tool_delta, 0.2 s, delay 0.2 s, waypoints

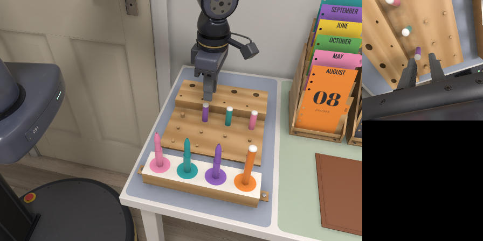R 63 424 550, 0 100 0, -34 0 -94, 25. Base. Camera 537, -1 69 73, 100 2 0

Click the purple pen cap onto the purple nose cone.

R488486519500500492500 B499500500
